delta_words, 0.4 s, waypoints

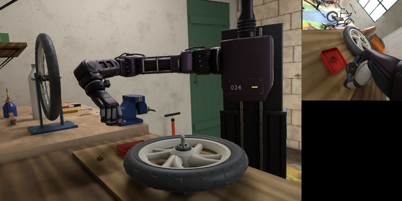R -135 169 763, 0 100 0, 74 0 -67, 19, tips 14 18 91, 14 60 92, 5 38 53, -9 35 47, -18 35 43. Base. Camera 278, -1 12 99, 100 6 0

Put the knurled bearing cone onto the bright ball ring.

R right 62 up 37 near 59 ccw 17 close 15t500506498i501492497m500500500r500500500l501499501 B500500500
